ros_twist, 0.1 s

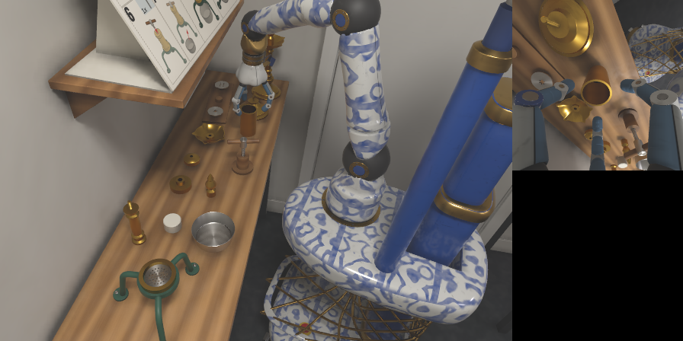R 440 -158 107, 3 0 -100, -69 72 -2, 77, tips 0 -47 147, 40 23 146, -41 23 146. Base. Camera 55 755 773, 26 -68 -69, -92 -40 5

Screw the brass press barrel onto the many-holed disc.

twist: {linear: {x: 0.005, y: -0.001, z: -0.031}, angular: {x: 0.00, y: 0.07, z: -0.04}}
gripper: {position: 0.077}
thumb: {thumb_x: 0.000, thumb_y: 0.000, thumb_z: 0.000}
index: {index_x: 0.000, index_y: 0.000, index_z: 0.000}
middle: {middle_x: 0.000, middle_y: 0.000, middle_z: 0.000}
cmd_vel: {linear: {x: 0.000, y: 0.000}, angular: {z: 0.00}}
